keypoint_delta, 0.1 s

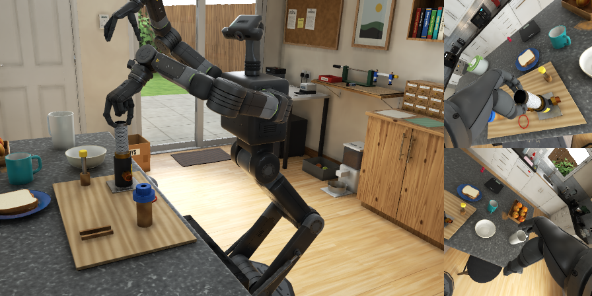R -373 92 1585, 0 100 0, -91 0 -41, 96, tips 15 -12 123, 21 106 124, 4 106 125, -13 107 122, -28 104 102. L -314 331 1232, 1 100 -1, 79 0 61, 34, tips 15 -20 124, 23 -69 125, 6 -69 126, -10 -43 56, -22 -42 51. Base. Camera 565, 1 31 95, 100 -3 0

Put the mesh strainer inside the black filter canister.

R500500500 L500504500489501491512501509t501484497i499508498m500509497r500500500l500500500 B500500500
